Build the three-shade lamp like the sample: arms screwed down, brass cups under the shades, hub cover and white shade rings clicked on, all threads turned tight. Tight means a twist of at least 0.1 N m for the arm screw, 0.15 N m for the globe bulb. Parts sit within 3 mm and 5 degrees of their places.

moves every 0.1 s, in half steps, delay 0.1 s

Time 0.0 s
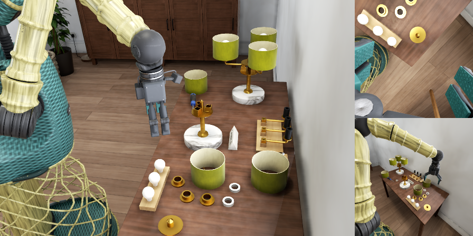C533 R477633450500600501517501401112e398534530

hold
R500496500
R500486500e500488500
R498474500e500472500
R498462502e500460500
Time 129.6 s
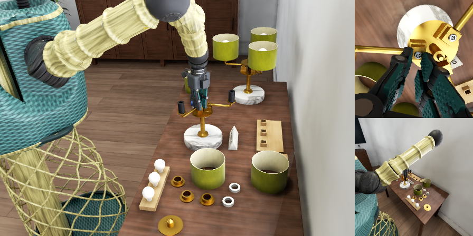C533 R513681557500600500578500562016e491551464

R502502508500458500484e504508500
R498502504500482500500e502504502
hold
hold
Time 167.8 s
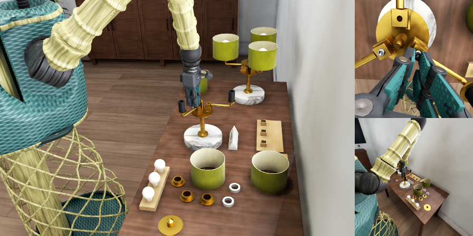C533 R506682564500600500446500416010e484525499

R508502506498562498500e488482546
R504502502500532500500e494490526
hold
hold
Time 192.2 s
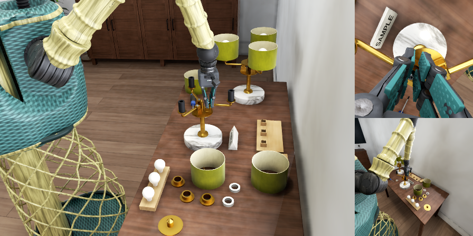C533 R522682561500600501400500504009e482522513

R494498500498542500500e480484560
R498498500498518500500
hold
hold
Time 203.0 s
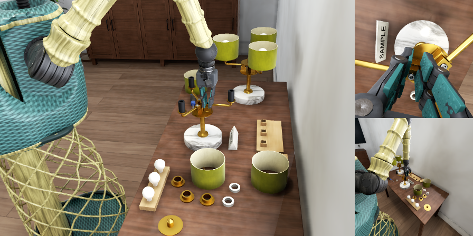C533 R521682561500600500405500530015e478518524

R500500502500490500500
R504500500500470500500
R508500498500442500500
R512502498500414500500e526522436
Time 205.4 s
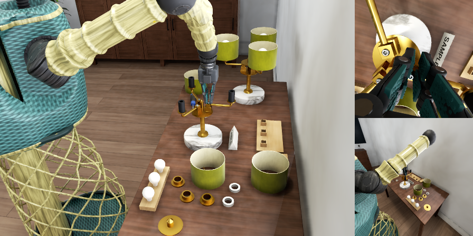C533 R524681569500600500597500478009e496550479

R510502496500556500500e496486512
R512502494500586498500e494478518
R514500490500604498500e490470526
R512502488498610498500e488464532
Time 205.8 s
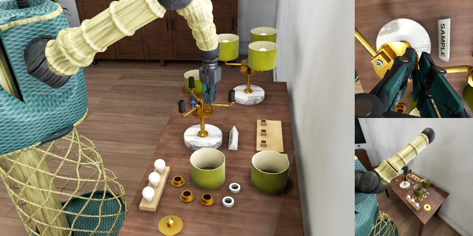C533 R526681568500600500575501434009e495547481

R510500486498612498500e484460536
R506500484498612498500e482454542
R502500484498612498500e480452548
R498500484498610500500e478450554
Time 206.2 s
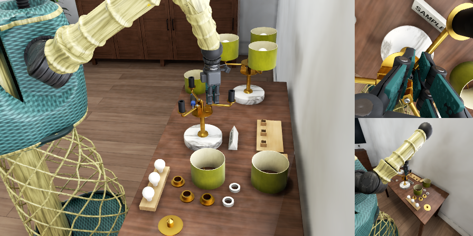C533 R527681565500600501503501400009e492540487

R494500484498610500500e476450562
R492500486496610500500e474450570
R488500488496610500500e472454576
R486500492498610500500e470456580
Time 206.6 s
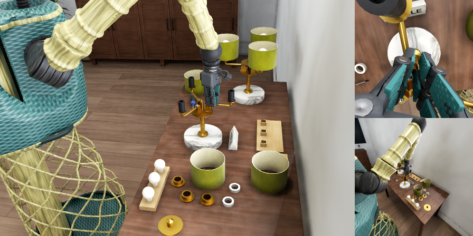C533 R526682562500600500428500430009e487530498

R484500496498610500500e470458584
R484500498498608500500e470464586
R486500502498596500500e474472576
R490500504498572500500e478482562
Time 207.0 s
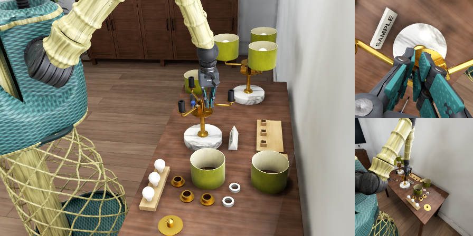C533 R522682560500600500400500504009e481521515

R496500504500542500500e484488546
R500500502500518500500
hold
hold
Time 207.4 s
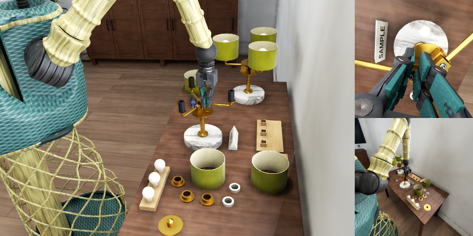C533 R521682561500600500405500531010e478518525

R502500502500498498510
R502500502500498498506
hold
R500500502
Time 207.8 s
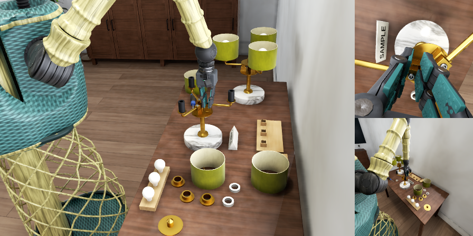C533 R521682561500600500405500531015e477518525

R500500502500494500500
R502500500500480500500
R506502500500458500500e514512466
R512500500500428502500
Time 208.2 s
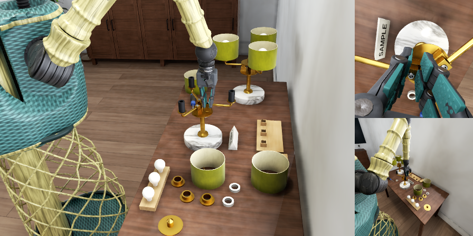C533 R522682561500600500402500521016e478518524

R516500500500404502500e530528424
R516502502500392500500e532534418
R514502508500390500500e532540420
R514502512500390500500e530544426
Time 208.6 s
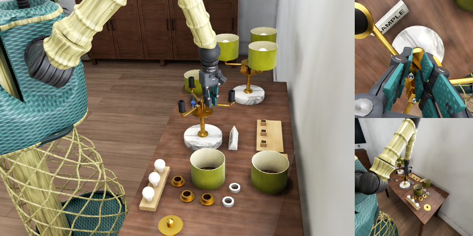C533 R525681561500600500413500451016e483523509

R512502514500390500500e528546432
R508502514500390500500e526546438
R504502516500390500500e524546446
R502502518502390500500e522544454
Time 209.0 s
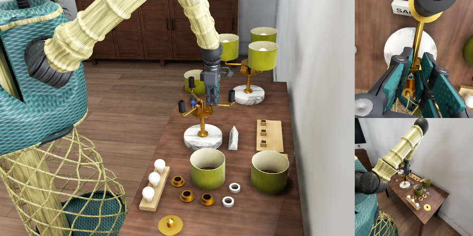C533 R527681564500600499476499403016e489533494

R498502518502390500500e520542460
R492502516500390500500e518542464
R488502514500392500500e516540468
R486502514500392500500e512534472
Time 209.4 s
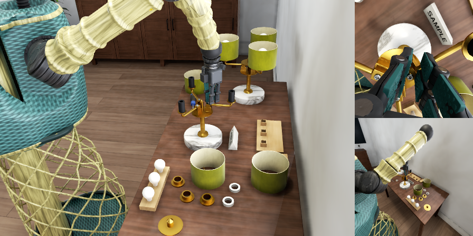C533 R527681567500600500555500417016e494543485

R486502512500394500500e510532474
R488502506500416500500
R490502502502444500484
R494502500500470500500
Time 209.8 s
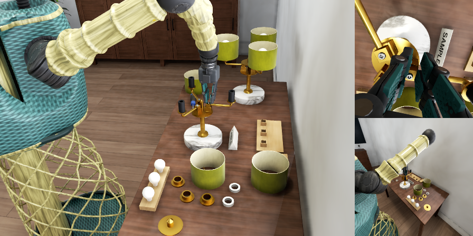C533 R524681569500600500595500470016e496549479

hold
hold
R502502500500504500500
R504502498500520500500
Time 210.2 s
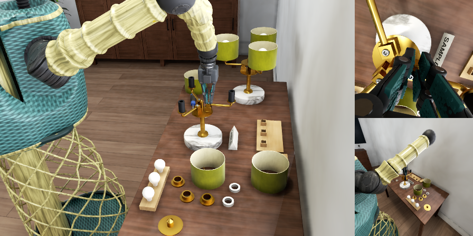C533 R524681569500600500598500479009e496550479

R508502498500544500500e498492506
R512502494500574500500e496484514
R514502492500598500500e492472524
R514502488498610498500e490466530
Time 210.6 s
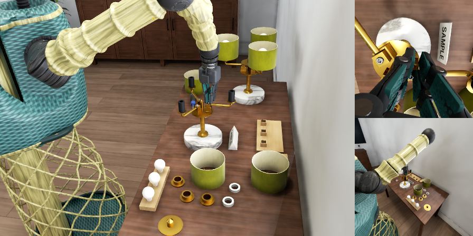C533 R525681569499600500582501442009e496548480

R510502486498612498500e486460534
R506500484498612498500e482456540
R504500484498612498500e480454546
R500500484496610500500e480452554
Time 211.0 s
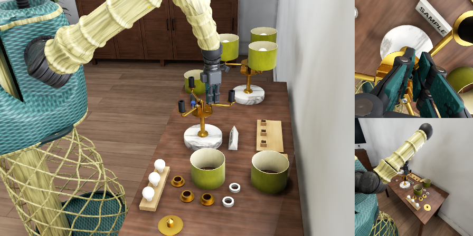C533 R527681565500600501513501401009e493541486

R496500484496610500500e478450560
R492500486496610500500e476450566
R490500488498610498500e472450572
R488500490498610498500e472454578
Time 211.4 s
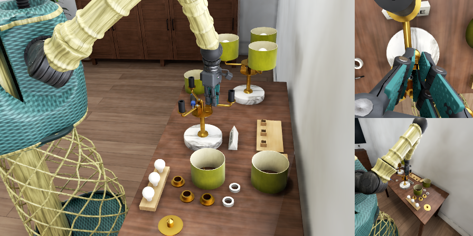C533 R526682562500600501436500423009e488531496

R486500494498610500500e470458584
R484500498498610500500e470462588
R484500502498606500500e470468584
R488500504498584500500
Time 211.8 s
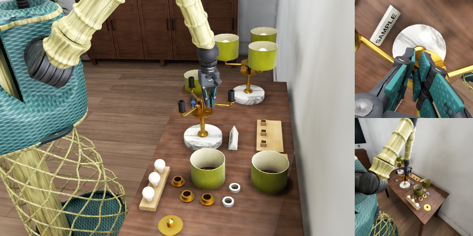C533 R523682560500600500400500495009e482522513

R494500504500556500500
R498500504500528500500e490492534
hold
hold
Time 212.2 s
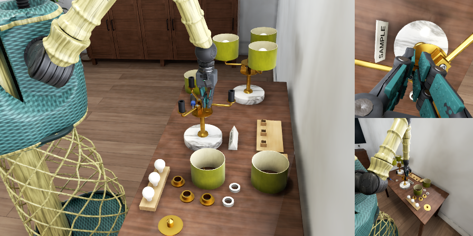C533 R521682561500600500405500530009e478518524

hold
R502500504500500500510
R502500504500500500506
hold
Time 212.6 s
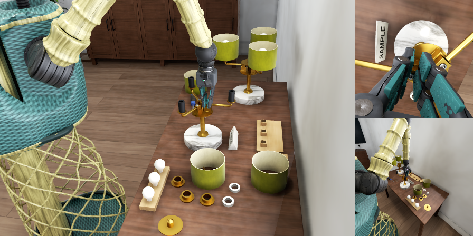C533 R521682561500600500405500531018e478518525

hold
R504500500500488498500
R508500500500470500500
R512500498500442500500
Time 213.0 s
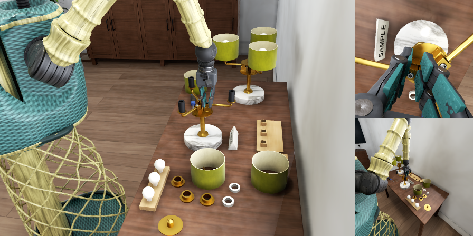C533 R521682561500600500403500525016e478518525

R516500498500412500500e526522434
R518502502500396500500e532532418
R516502506500390500500e532538418
R514502510500390500500e530542422
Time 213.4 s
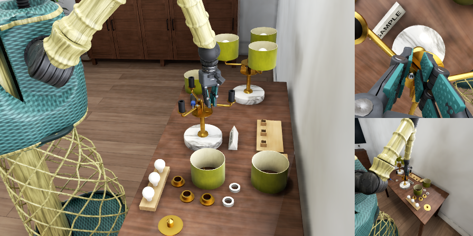C533 R524681561500600500408500461015e483522512

R512502512500390500500e530546430
R510502514500390500500e528546436
R508502516500390500500e526546444
R504502518500390500500e522546450
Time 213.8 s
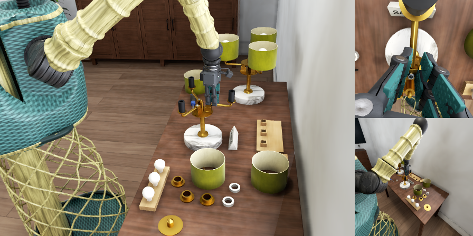C533 R527681563500600500466499406015e489532496

R500502518502390500500e520544456
R494502516502390500500e518542462
R490502516500390500500e516538468
R486502514500390500500e514538470
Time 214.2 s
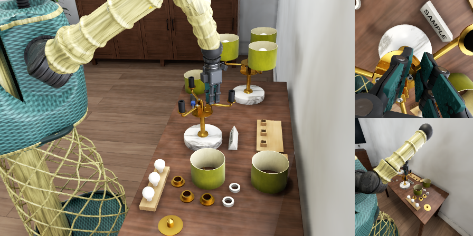C533 R527681567500600500546500411015e493541486

R486502512500390500500e512534470
R486502508500404500500e508526476
R490502504500430500500e506520482
R492502502500458500485
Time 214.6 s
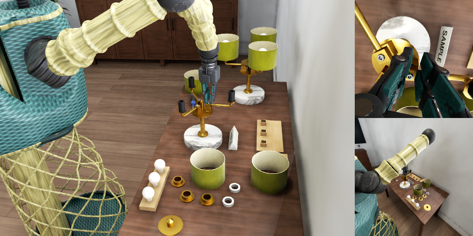C533 R524681569500600499594500466015e496549480

hold
R498502500500496500500
hold
R504502500500512500500
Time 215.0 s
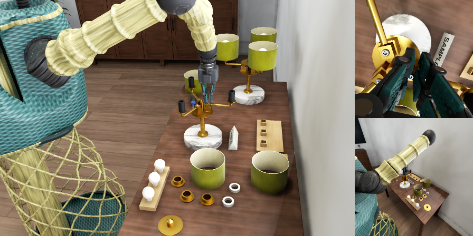C533 R524681569500600499598500479009e496550479

R506502498500530500500
R510502496500558500500e496486510
R514502494500586500500e492478518
R514502490500604498500e490470526
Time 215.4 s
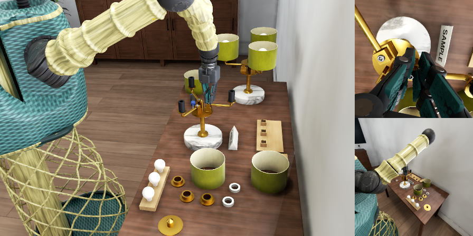C533 R525681569500600500587500450009e496549480

R512502486498612498500e486462532
R508502484498612498500e484458536
R506500484498612498500e482456542
R502500484498612498500e480452550
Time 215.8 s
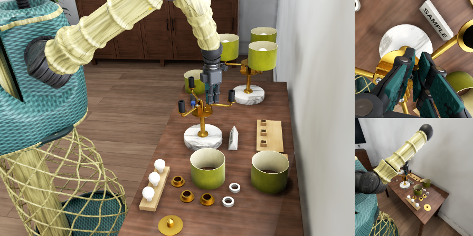C533 R527681566500600501523501403009e493542485

R498500484498610500500e478450556
R494500486496610500500e476450562
R492500488496610500500e476452568
R488500490498610500500e472452574
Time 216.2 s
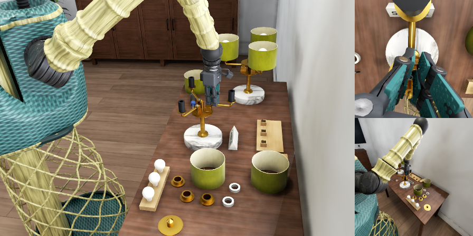C533 R526682562500600500444500417009e489532495

R486500492498610498500e470454580
R484500496498610498500
R484500500498610500500
R486500504500596500500e474474576
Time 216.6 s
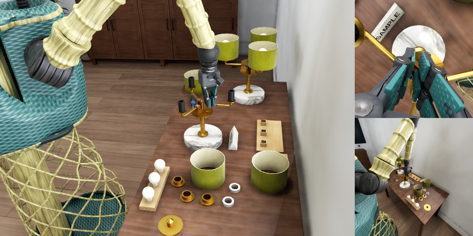C533 R523682560500600500401500484009e482522511

R490500506500572500500
R496500506500542500500
R500500504500518500500
hold
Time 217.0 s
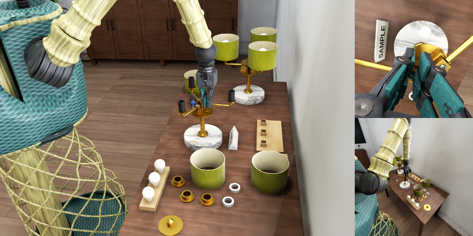C533 R521682561500600500404500530009e478518523

hold
R504500504500498500510
R504500504500498500506
hold
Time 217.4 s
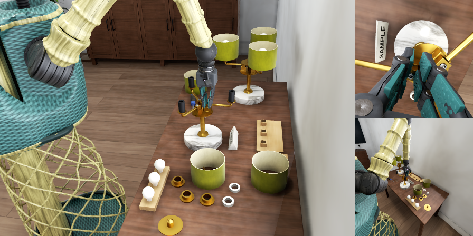C533 R521681561500600500405500530019e478518524

hold
R502502502500496498500
R504500500500480498500
R508500500500458500500
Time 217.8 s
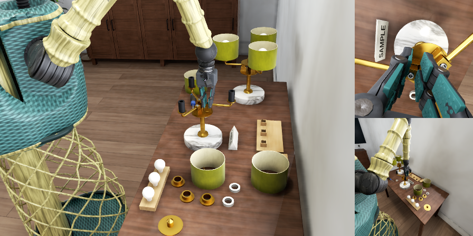C533 R521682561500600500404500528015e478518524

R512500498500428500500
R516500498500404500500
R516502504500392500500e532534422
R516502508500390500500e534542418
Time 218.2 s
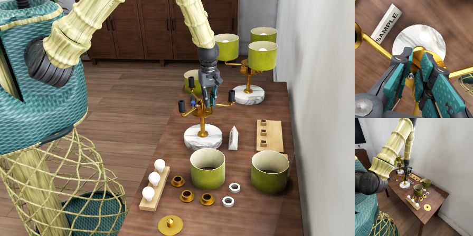C533 R524681561500600500404500471015e481521515

R514502510500390500500e530546424
R512502512500390500500e528548430
R508502516500390500500e526548440
R504502518500390500500e526546448
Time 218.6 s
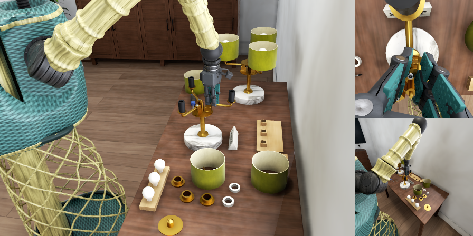C533 R527681563500600500457500410015e488531497

R502502518500390500500e524548454
R498502518500390500500e520544460
R492502516502390500500e516540464
R488502516502390500500e514538468
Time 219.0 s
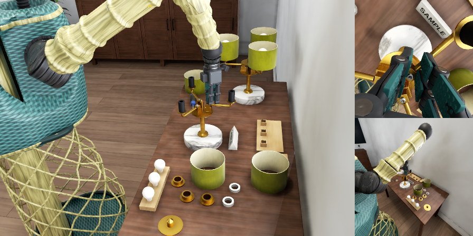C533 R527681567500600500537499407015e493541487

R486502514500390500500e514536472
R486502510500396500500e512534474
R488502506500418500500e508524480
R490502502500442500485e504516486
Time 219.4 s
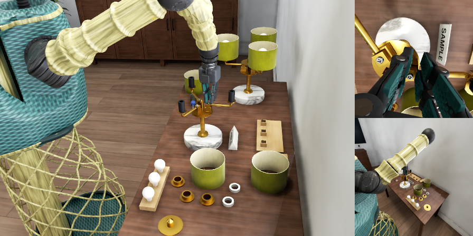C533 R525681569500600500592500460015e496548480

R494502500500470500500
hold
hold
R502502500500504500500
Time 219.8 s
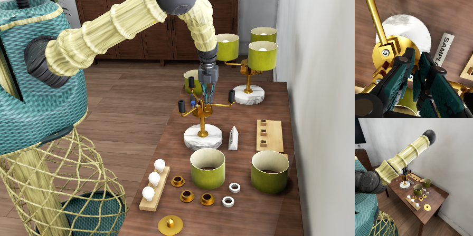C533 R524681569500600500598500479010e496550478

R504502498500520500500
R508502498500542500500
R512502494500572500500e494480518
R514502492500598500500e492474522
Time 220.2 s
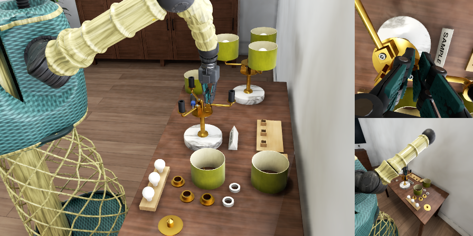C533 R525681569500600500591500458010e496549480

R514502488498610498500e490466528
R510502486498614498500e486460536
R506500484498612498500e482456540
R502500484498612498500e480454546
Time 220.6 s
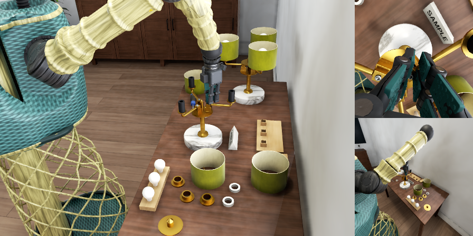C533 R527681566500600501533501406010e494543484

R500500484496612500500e480452554
R496500484496612500500e478450562
R492500486498610500500e474450566
R490500488498610498500e472450572
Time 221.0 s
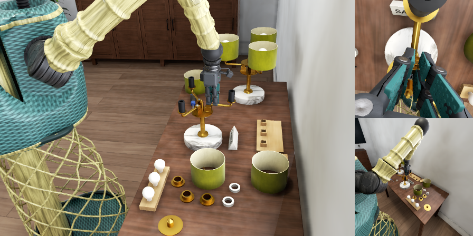C533 R527682563500600501453500412010e489533493

R486500490498610500500e472454578
R486500494498610500500e470456584
R484500498498610500500e470462586
R484500502498606500500e470468584
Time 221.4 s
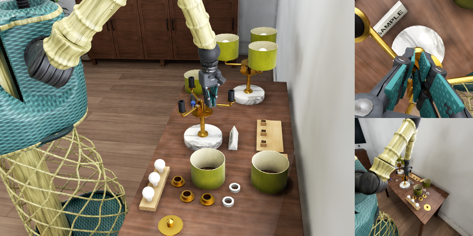C533 R524682560500600500403500474010e483523509

R488500504498584500500e476478568
R492500504498556500500e480484556
R498500504500530500500e488490538
hold
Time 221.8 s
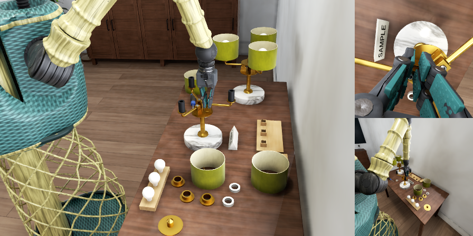C533 R521682561500600500404500529010e478518523

hold
hold
R502500502500498498510
R502500502500498498506
hold
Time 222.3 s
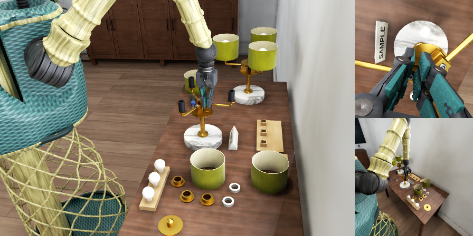C533 R521682561500600500405500531011e477518526

hold
R504500500500490500500
R506500500500470500500
R510500500500444500500e518514454
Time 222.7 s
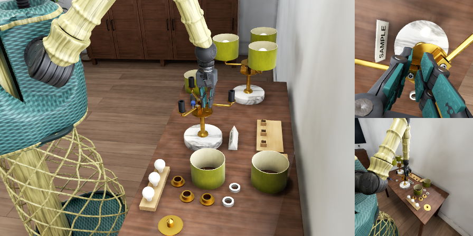C533 R521682561500600500404500528016e477518525

R514500500500414500500e526524432
R518502502500396500500e530532420
R516502506500390502500
R514502508500390500500
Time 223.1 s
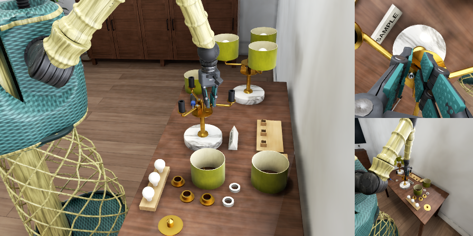C533 R524681561500600500404500471016e482522512

R512502512500390500500e530544430
R508502516500390500500e530548432
R506502516500390500500e526548440
R504502516500390500500e524546450
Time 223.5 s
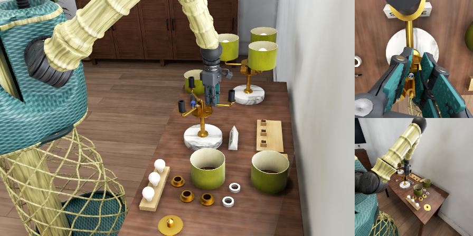C533 R527681563500600500457500410016e489532496

R500502518500390500500e520544456
R494502518500390500500e518542462
R490502516502390500500e516540466
R488502514502390500500e514536470
